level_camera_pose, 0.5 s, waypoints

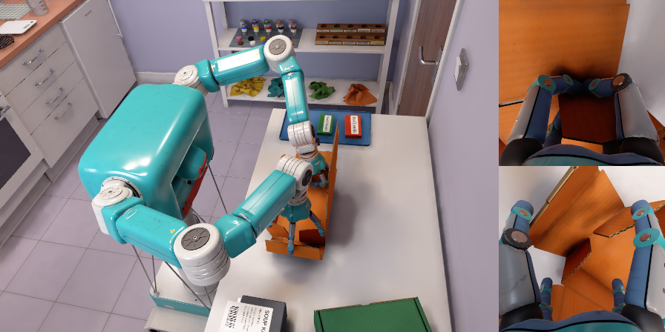R 32 873 615, -1 100 -4, 26 4 96, 126, tips 0 -73 123, 73 0 123, 0 72 123, -71 0 124. L 130 965 854, 27 96 -9, 86 -19 48, 3, tips 0 10 117, 8 0 115, 0 -7 115, -7 0 117. Base. Camera 973, -8 71 70, 99 11 0
R508718404499600496526504596126t500500500i500500500m500500500r500500500 L532741464527596491586481548003t500500500i500500500m500500500r500500500 B500500500

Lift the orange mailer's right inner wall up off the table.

R510711405506600498506502600055t500532504i453500504m500453502r545500502 L532745464526596492586481548000t500492495i485500493m500513493r514500490
